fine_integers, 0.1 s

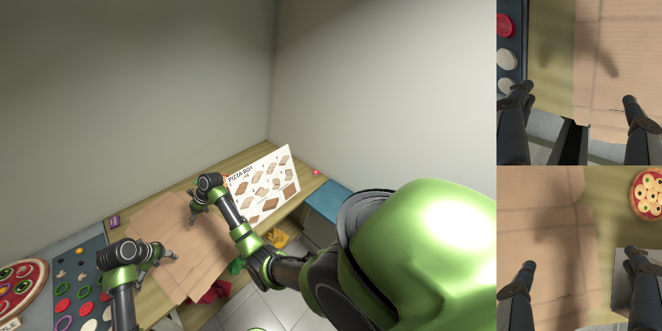R 633 -137 971, 32 -10 -94, 27 -94 19, 126, tips 0 -75 146, 12 74 147, -12 74 147. L 502 109 943, 0 15 -99, 26 -96 -14, 126, tips 0 75 145, 12 -74 147, -12 -74 147. Base. Head -33 41. Camera 105 -46 1699, 63 -41 -66, -54 -84 0
63272,-13675,97092,29272,4491,4543,12610,0,-7493,14555,1151,7369,14672,-1151,7368,14672,50207,10936,94266,-29710,-3911,-336,12610,0,7518,14543,1152,-7408,14654,-1151,-7408,14653,0,0,0,-5713,7229

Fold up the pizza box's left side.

61721,-14330,93303,29814,4881,466,12610,0,-7483,14560,1151,7360,14675,-1152,7360,14675,50205,10326,93220,-29833,-4832,233,12610,0,7518,14543,1151,-7410,14652,-1151,-7410,14652,0,8,0,-5713,7229
